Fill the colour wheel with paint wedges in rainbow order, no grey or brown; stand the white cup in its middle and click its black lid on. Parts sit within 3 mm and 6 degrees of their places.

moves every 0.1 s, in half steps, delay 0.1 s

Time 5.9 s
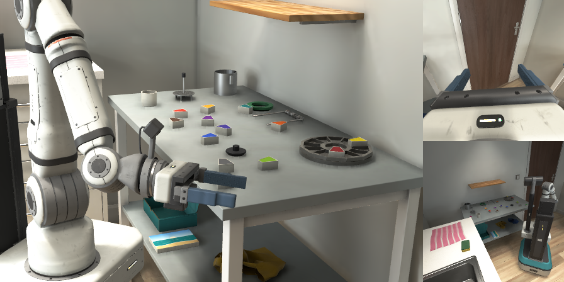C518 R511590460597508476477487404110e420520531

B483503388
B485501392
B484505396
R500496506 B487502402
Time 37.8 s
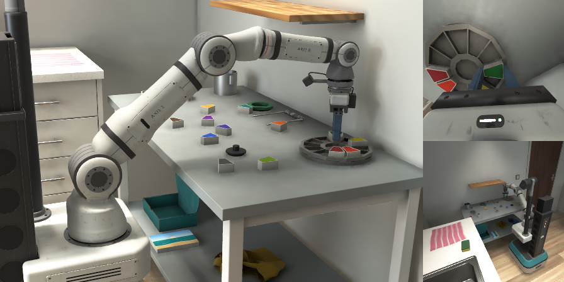C518 R589616626501600499519501598043e502553595

hold
hold
R498502499500502500516
hold
R500502500500500500500
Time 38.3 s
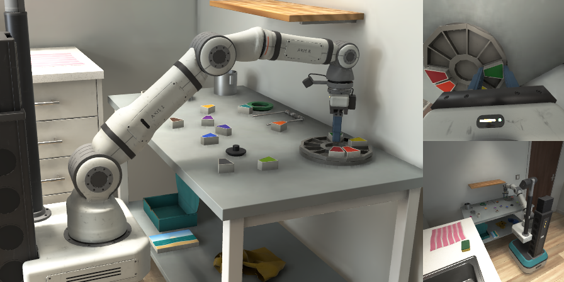C518 R589617626501600499520501598047e502553595

hold
R500496500
R498486499
R497474500
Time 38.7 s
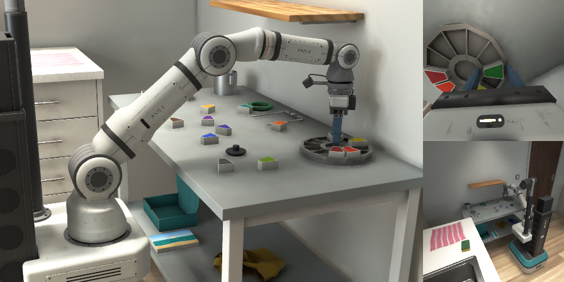C518 R589617626501600499519501598059e502553595

R485466496501498498500
R469466494501496498500
R437472487502492497500
R409484484505486496500
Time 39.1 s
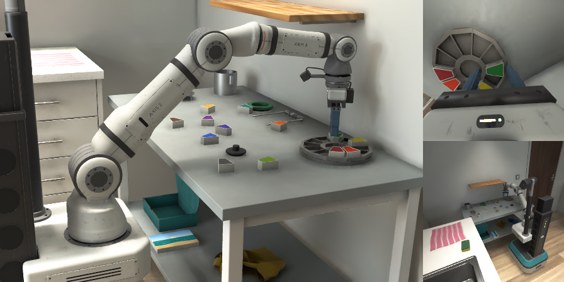C518 R586611625502600500518500598059e498549594

R384488477508482493500
R376492478507478490500
R377496497507476490500
R385500523507476490500
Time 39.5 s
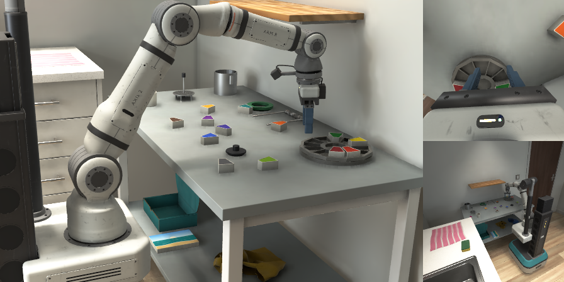C518 R562608622507600505503495600059e470529585

R401502560507474488500
R415500591508470486500
R436500614507468485500
R453500625508468483500
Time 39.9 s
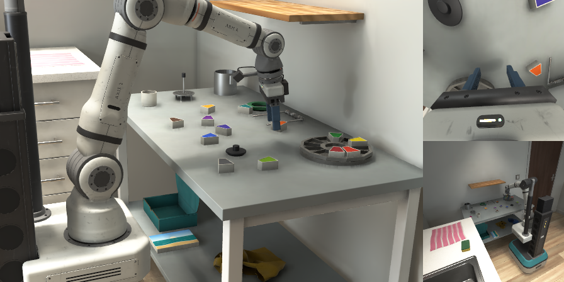C518 R542609636515598513483490598059e456524584

R464500633508468483500
R473500635506468482500
R479500637506468482500
R483500638506468479500
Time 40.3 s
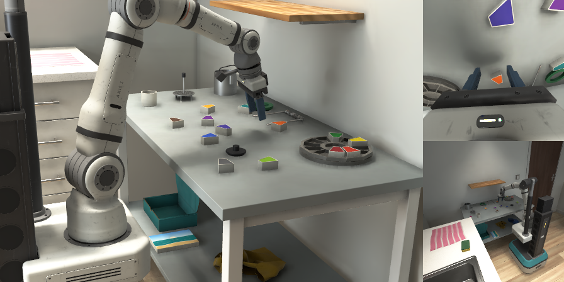C518 R536608663524595521460490591059e457526592

R487500639505472481500
R490500638505474481500
R494502634503476482500
R495502625504478485500
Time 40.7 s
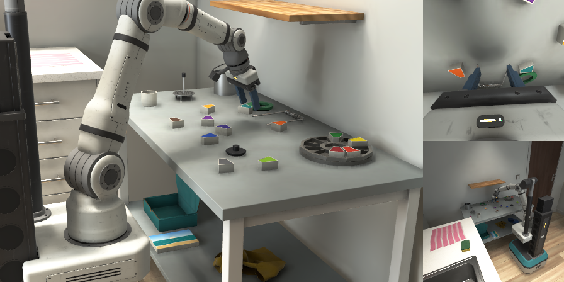C518 R533608687530591528443494582059e459529602

R496504610502484487500
R497504593503488490500
R497506570500492493500
R499508547501494496500
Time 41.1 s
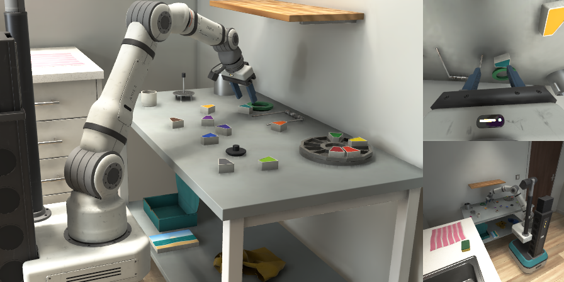C518 R532609712535587533432499574059e463538618

R501510526
R501506508
R500506500
R500504497
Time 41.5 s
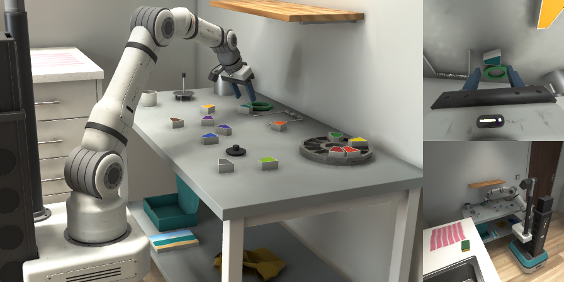C518 R532611717536587534431500572059e463540620

R501502498
hold
R500500500
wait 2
R504514501
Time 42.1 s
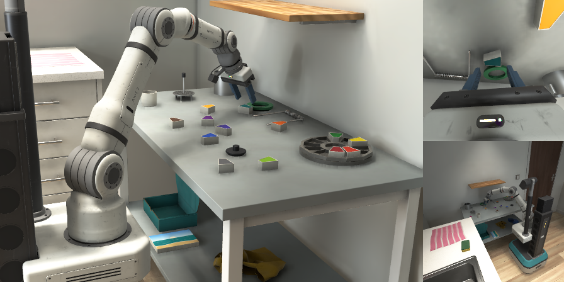C518 R532611717536587534431500572059e463540620

R506530502498502499500
R506534502
R502524501501502498478
R500512497
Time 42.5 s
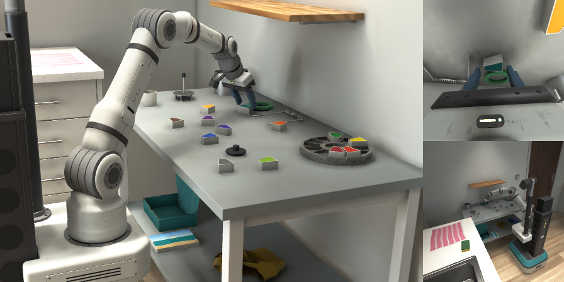C518 R533617717537587533432501573059e464541622

R498506499500500500500
R500500500
hold
hold
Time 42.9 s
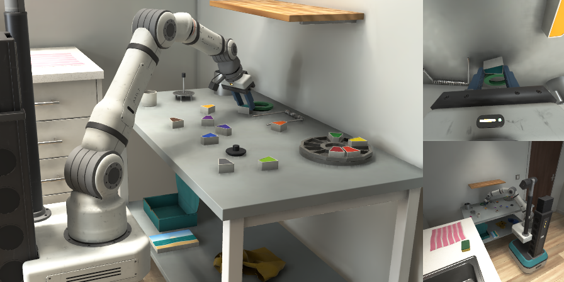C518 R533618717537587534432501573043e464541622

hold
R500500500500500500493
R500500500500500500504
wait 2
R501480498
R503460492
R516442469500502500500
R531442443500506500500
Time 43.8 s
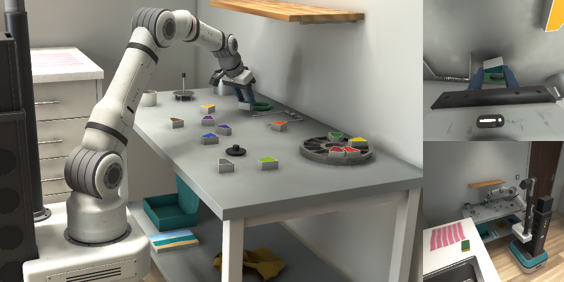C518 R534613716537587533432501573043e464541621

R548454414500510500500
R557470395500512500500
R563484384500514500500
R564494383500518500500
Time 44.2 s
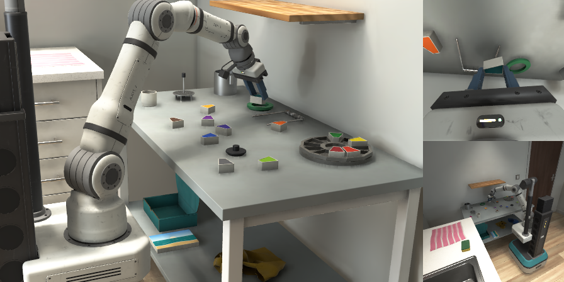C518 R545604694539587531438500579043e464533607

R565498381498520499500
R565500381498520499500
R564500380498520499500
R562500382500520500500
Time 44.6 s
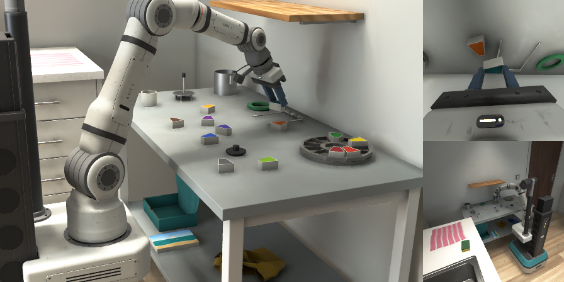C518 R558604670544587525450501586043e465530597

R564498380500520500500
R564498383501518498500
R562500386500516497500
R560500392498514499500
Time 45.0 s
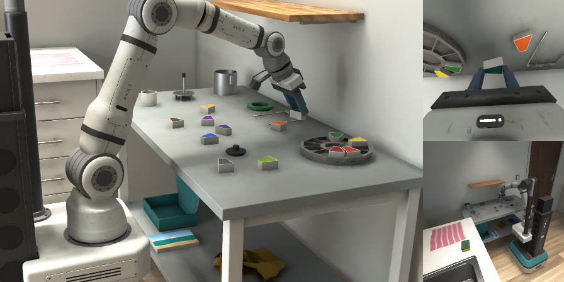C518 R569604649546586520460500591043e466528591

R551500403498512499500
R545504418500510500500
R533506440500506500500
R522508459500504500500
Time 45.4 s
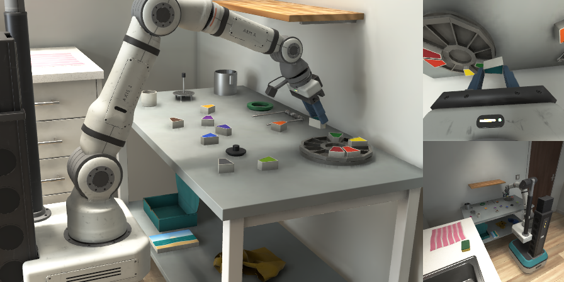C518 R579605630548586517467500594043e469528585

R511510478
R503512492
R501512498
R499508502
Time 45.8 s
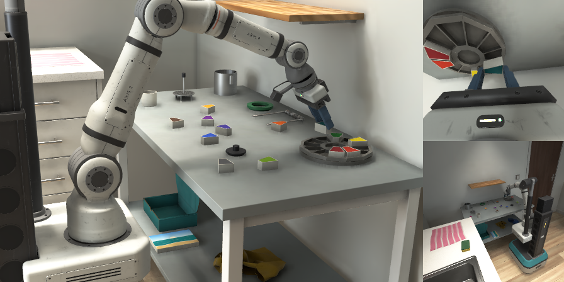C518 R581607626548586516468500595043e471529584

R500506500
hold
hold
hold
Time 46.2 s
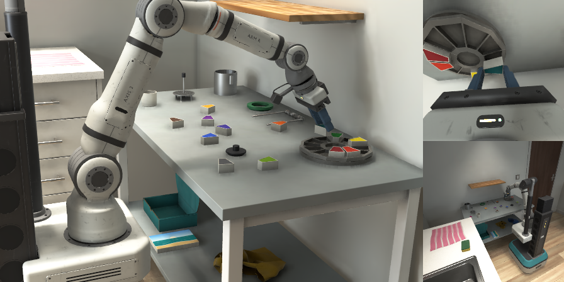C518 R581608626548586516468500595043e471529584

hold
R499502502
R499504502
R500508500
R500508500
R500510500
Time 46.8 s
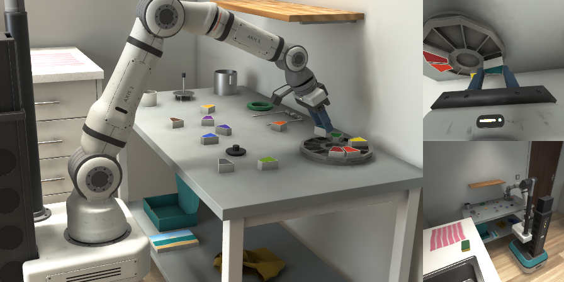C518 R581610626548586516468500595043e471529584

R500510500500500497500
R500512500
R500512500
R500512500
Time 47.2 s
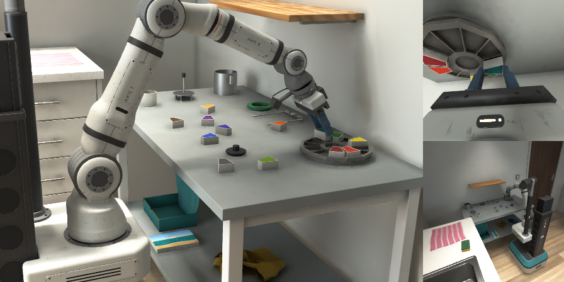C518 R581612626549586516468501595043e472529585

R500512500
R500510500
R500512500
hold
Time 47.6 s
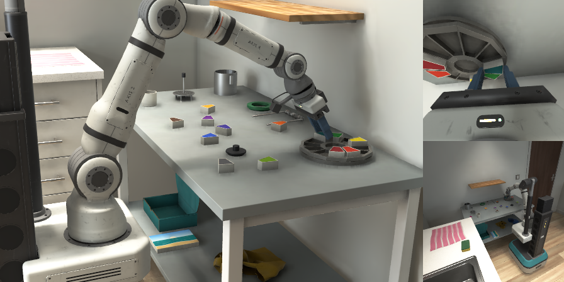C518 R581614626549586516468501595043e472530585

R500504500
hold
hold
R500504500500500500516
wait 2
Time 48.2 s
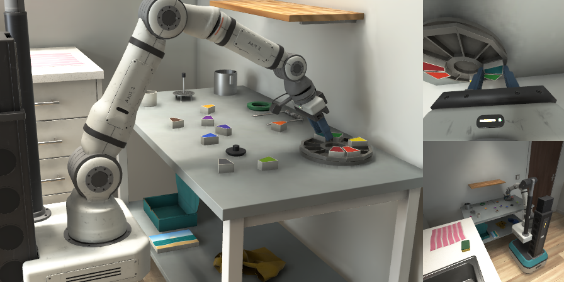C518 R581615626549586516468501595048e473530585

hold
hold
hold
R500492500
R500480500
